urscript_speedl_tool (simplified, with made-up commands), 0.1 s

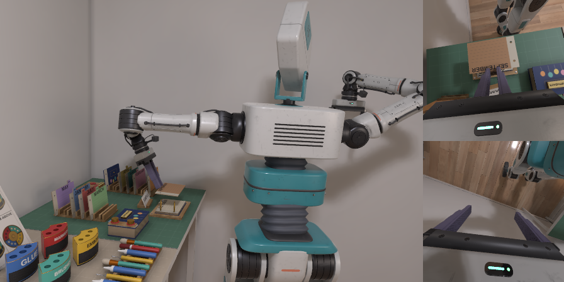R 601 186 1358, 0 100 0, -100 0 -7, 128. L -208 450 1330, 47 88 -7, -14 0 -99, 18. Base. Camera 561, 1 17 98, 100 -6 0

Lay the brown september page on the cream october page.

right: speedl(in_tool([0.000, 0.000, 0.000, 0.00, 0.00, 0.00]), a=5)
right: rq_move(0)
left: speedl(in_tool([-0.024, -0.009, 0.063, -0.02, 0.05, 0.00]), a=5)
left: rq_move(254)
set_base([0.000, 0.000, 0.00])
